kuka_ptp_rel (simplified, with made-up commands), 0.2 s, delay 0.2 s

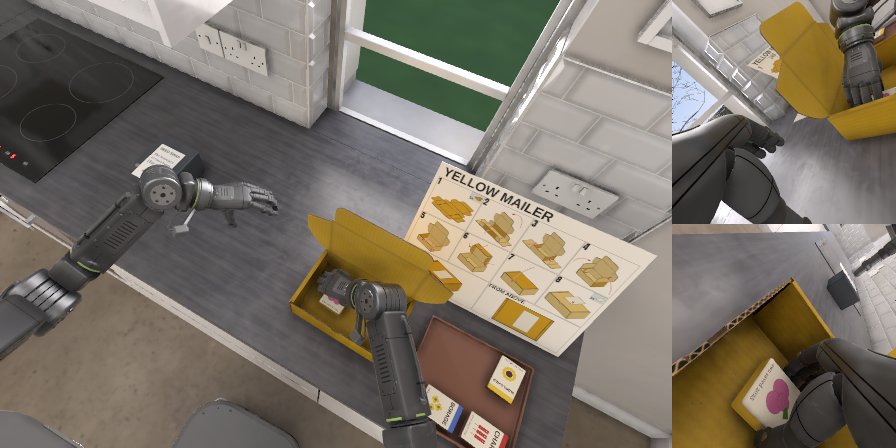R joints 38 34 -48 85 74 -61 -59, 532 -119 18, 17 -1 -98, 9 100 0, 51, tips 13 8 105, 17 71 105, 4 71 105, -11 71 102, -23 68 92. L joints 29 26 -21 96 63 -63 -30, 574 111 135, 21 -28 -94, -56 75 -35, 81, tips 13 10 103, 18 -88 105, 4 -89 105, -10 -90 102, -24 -88 85. Torso joints 851. Base. Camera 263 -199 844, 47 17 -87, 43 -90 5

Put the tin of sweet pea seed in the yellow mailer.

R: PTP_REL {A1 2.12, A2 1.70, A3 1.01, A4 4.41, A5 0.58, A6 -3.40, A7 3.92}
R: GRIP(57.0)
R: SET_thumb({thumb_x -0.1, thumb_y -1.5, thumb_z 0.1})
R: SET_index({index_x 0.0, index_y 1.5, index_z 0.0})
R: SET_middle({middle_x -0.1, middle_y 3.1, middle_z 0.1})
R: SET_ring({ring_x -0.1, ring_y 2.9, ring_z 0.0})
R: SET_little({little_x 0.0, little_y 2.0, little_z 0.0})
L: PTP_REL {A1 -0.08, A2 0.05, A3 0.03, A4 0.17, A5 -0.01, A6 0.00, A7 0.06}
